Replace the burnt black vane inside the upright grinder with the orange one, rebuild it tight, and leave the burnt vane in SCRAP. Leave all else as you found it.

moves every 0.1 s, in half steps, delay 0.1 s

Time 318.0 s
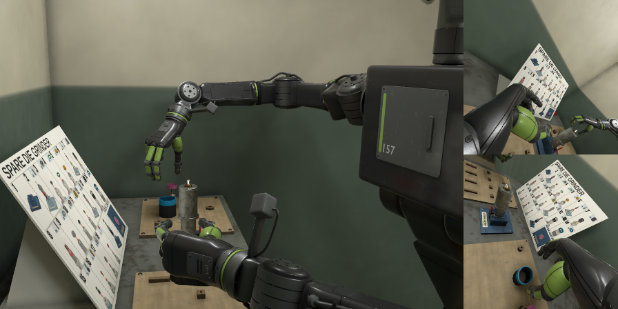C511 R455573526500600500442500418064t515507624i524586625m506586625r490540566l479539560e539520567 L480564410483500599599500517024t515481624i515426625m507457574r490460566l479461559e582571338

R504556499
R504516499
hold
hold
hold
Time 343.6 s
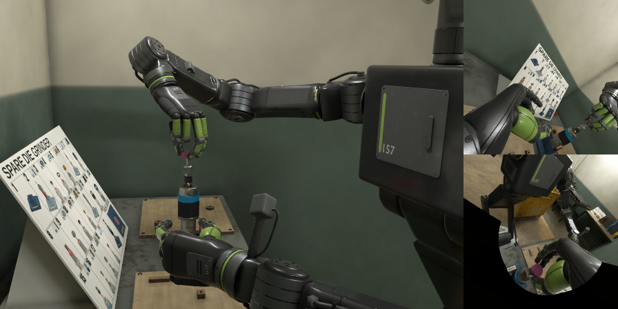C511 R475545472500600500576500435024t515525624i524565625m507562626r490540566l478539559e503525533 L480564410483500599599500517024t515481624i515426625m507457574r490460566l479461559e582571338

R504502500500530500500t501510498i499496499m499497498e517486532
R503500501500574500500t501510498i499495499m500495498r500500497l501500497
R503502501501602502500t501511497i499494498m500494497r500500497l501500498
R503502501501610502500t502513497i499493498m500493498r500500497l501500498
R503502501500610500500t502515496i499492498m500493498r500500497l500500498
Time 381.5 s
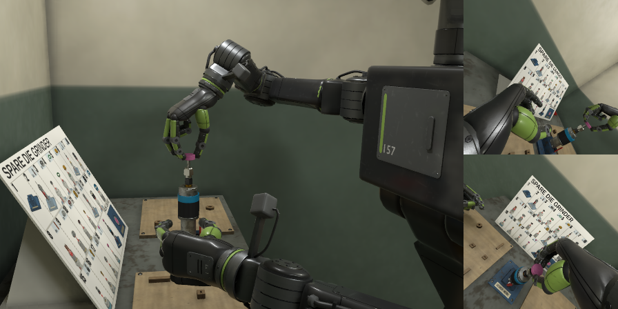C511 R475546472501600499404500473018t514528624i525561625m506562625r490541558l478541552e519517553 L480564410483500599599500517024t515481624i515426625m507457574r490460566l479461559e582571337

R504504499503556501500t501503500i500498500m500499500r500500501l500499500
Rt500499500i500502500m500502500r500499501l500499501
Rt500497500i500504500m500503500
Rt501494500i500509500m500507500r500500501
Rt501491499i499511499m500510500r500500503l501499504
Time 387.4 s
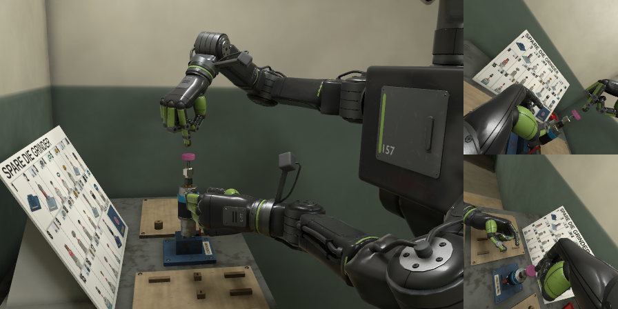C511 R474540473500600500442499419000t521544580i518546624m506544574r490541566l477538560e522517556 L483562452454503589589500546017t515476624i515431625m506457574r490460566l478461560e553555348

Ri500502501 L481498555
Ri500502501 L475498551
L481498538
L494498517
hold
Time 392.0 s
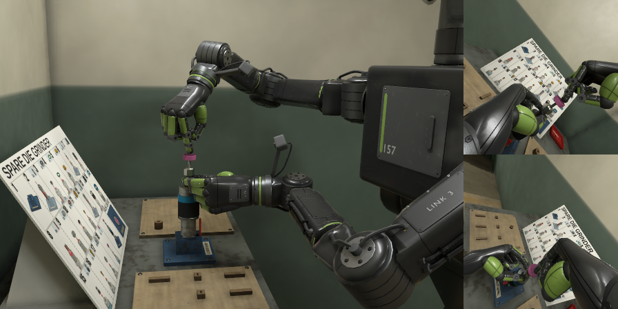C511 R474544472498600498442497419000t521543580i518540622m506544574r490541566l477538560e523518557 L477562472424503565565500576000t514460622i515438625m507454562r490457556l478458551e549571389

R503536503i498512505
R503538503i497513505
R503540503
Ri497515506
R504540505i497517506
Ri496518506
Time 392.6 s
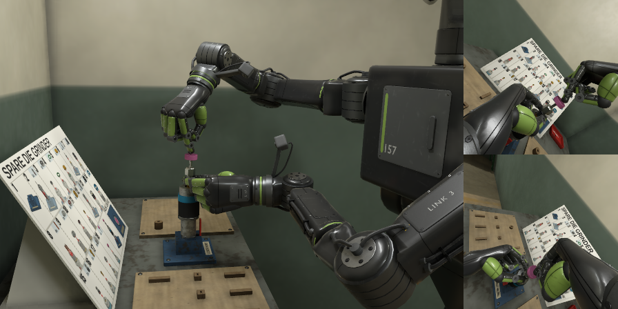C511 R474545472498600498442497419000t521543581i519538620m506544574r490541566l477538560e523518556 L477562472424503565565500576000t514460622i516438625m507454562r490457556l478458551e549571389

Ri496518506
Ri496519506
Ri496519506
Ri496520506
Ri496521506
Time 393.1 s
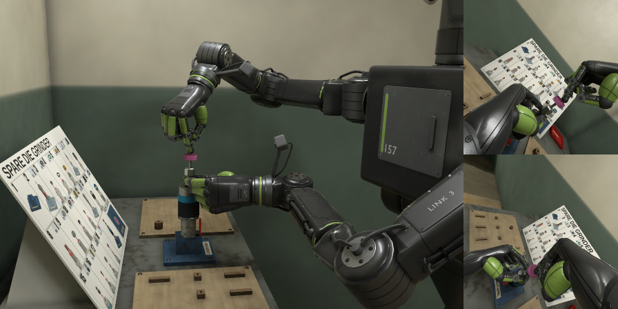C511 R475544472498600497442497419000t521543580i519540622m506544574r490541566l477538560e523518557 L477562472424503565565500576000t514460622i516438625m507454562r490457556l478458551e549571389

Ri496523506 Lt508463477
Ri496524506 L498500494500504500500
Ri496525506 L498504494500512500500
Ri496524505 L498508494500518500500
Ri496524505 L498510494500522500500
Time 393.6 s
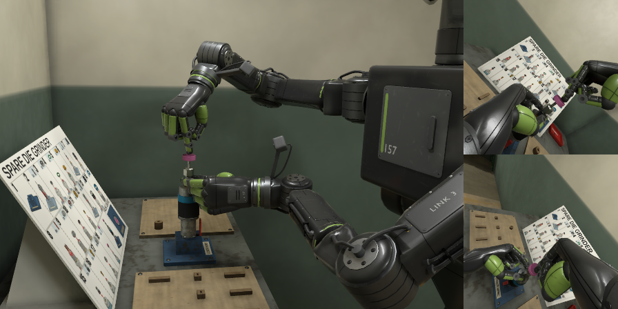C511 R475544472498600497442496419000t521543580i518544623m506544574r490540566l477538560e523518557 L477562472427503569569500573000t515460622i516437625m507454562r490457556l478458551e549571387

R501542502i496524505 L499512496500522500500
Ri496524505 L499510496499522498500
Ri496525505 L499510496499522498500
Ri496525505 L499508496499522498500
Ri496525505 L499508496501524497500e494480464
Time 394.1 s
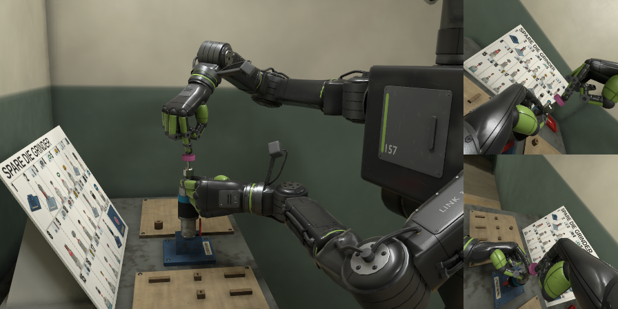C511 R475544472498600497442496419000t521544580i517546624m506544574r490541566l477538560e523518557 L477563471442503581581501558000t517460622i516437625m507454562r490457556l478458551e548568377

Ri496526504 L499508496501524497500t505464478
Ri496526504 L499508498499518496500
hold
Ri496521503 Lt503465479i512552464
hold
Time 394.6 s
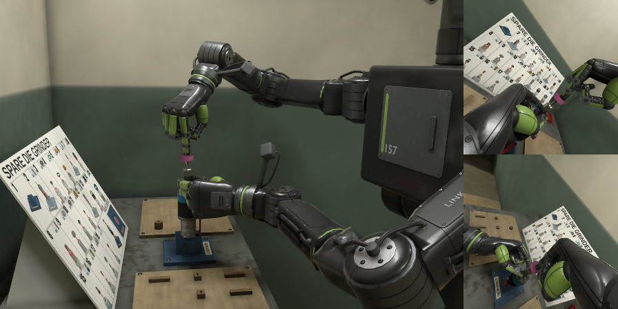C511 R475544472497600497442496419000t521544580i516552626m506544574r490541566l477538560e523518557 L476563471453503588588501547000t518459622i516436625m507454562r490457556l478458551e547564371

Ri497518502 Li512553463
Ri497517502
Ri497516502
Ri497515502
Ri497515502 L503508501500504500500t502467480i512554462
R501540502i497515502 L500508500500512500500
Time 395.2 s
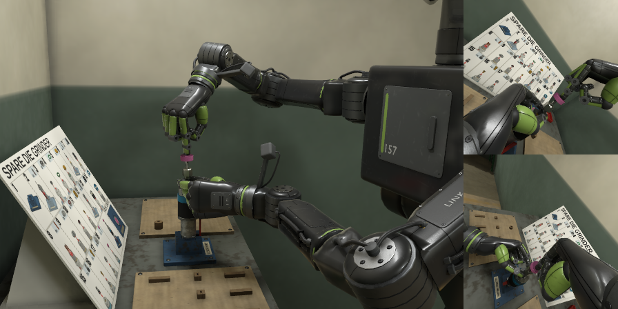C511 R475544472497600497442496419000t521544580i517551625m506544574r490541566l477538560e523518557 L477563471453503588588501547000t517458622i515436625m507454562r490457556l478458551e547564370

L499508496501518497500
Ri497516503 L499506496500522496500
R501540502 L499506496499522498500
L499508496499522498500
L497508497499522498500
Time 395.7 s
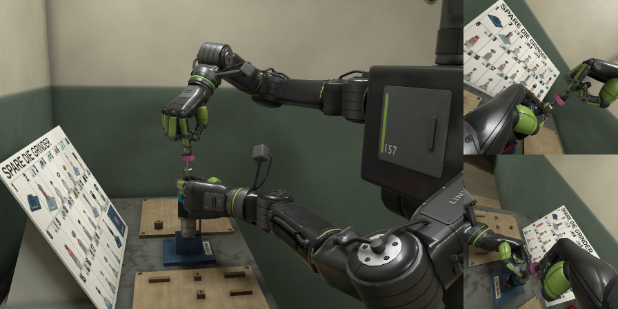C511 R475545472497600497442496419000t521544580i517548625m506544574r490541566l477538560e523518557 L477563471467503594594501533000t517459622i516436625m507454562r490457556l478458551e547561366

L499506496499524498500
R501540502 L499506496499524498500
L497506497499522498500
L499506496499520498500
L501506497499514498500
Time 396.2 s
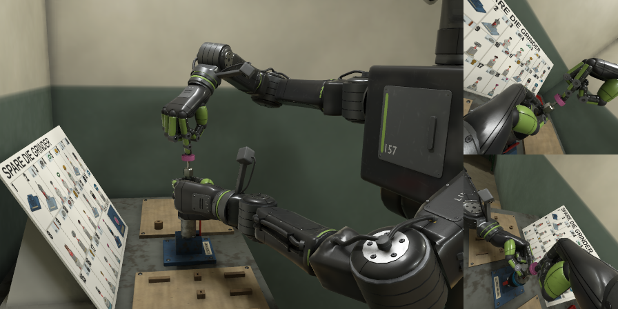C511 R475545472497600497442496419000t521544580i517547624m506544574r490541566l477538560e523518557 L476563470485503599599501515000t517460623i516437625m507454562r490457556l478458551e547559363

Ri497518504
hold
hold
hold
hold
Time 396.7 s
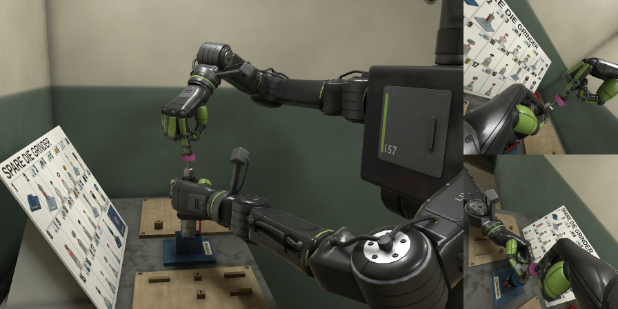C511 R475545472498600497442496419000t521544580i517546624m506544574r490541566l477538560e523518557 L476563470491503599600500509000t517460623i516437625m507454562r490457556l478458551e547559363

hold
R501532504 L501500497
R501524504 L501492497t501472486i509543476
R500510500i497519504 L501492497500502500500t500490496i502516495
R500494500i497519504 Lt501501500i500499500
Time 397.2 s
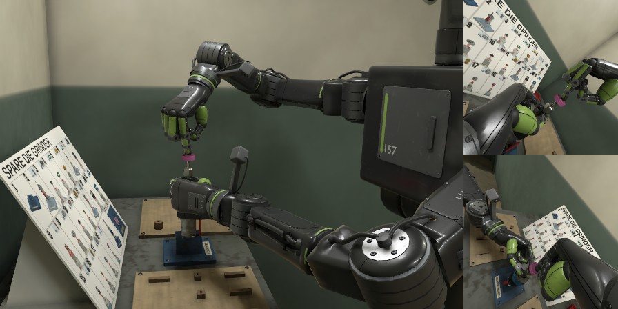C511 R475544472498600498442497419000t521544580i517549625m506544574r490541566l477538560e523518557 L476562470491504599600500509000t516460623i515437625m507455562r490457556l478458551e546558362

R501476497i497515502 Lt501502499i500496500
R503462497i499507501 L509494494t501504500i501494500
R506460498i501490498 L510494466t500518500i500486500m500501505r500502504l501502503
R504470499i502486498 L510496434t499518501i500489500m500501506r500501504l500501503e523492450
R503484497i502487497 L510498418t499512501i500496500m499500506r500502507l500501504e533498444
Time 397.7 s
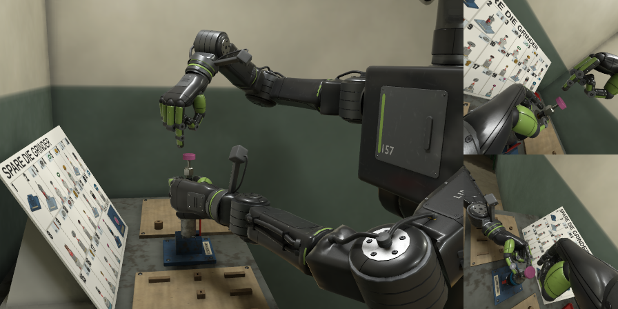C511 R474538472500600499442499419000t521544580i515563628m506544574r490540566l477538560e521517555 L476562467491504600600500509011t516468623i516429625m507455564r490458557l478458552e547557359

Ri501492498 L509498415i500502500m499500506r500500504l500501502
L510500412503498501500m500501505r500500503l500500502
L511502409503496501500m500501504r500500502l501502503
L510504406503496501500r500500502
L509504404503496501500r500500502l501501503
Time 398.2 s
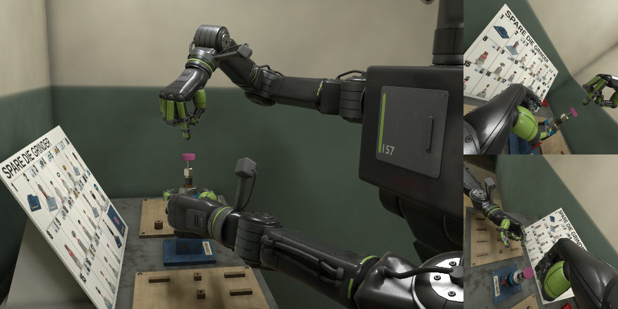C511 R474536472500600500442500419000t521544580i517548625m506544574r490540566l477538560e520516555 L478562443489503599599500511024t515480624i515426625m506456573r490459563l478460557e560559344

L510504406503496501500r500500502
L508502406503494501500r500501501
L508504406503494501500
L508504413503496501500e547514483
L506502446
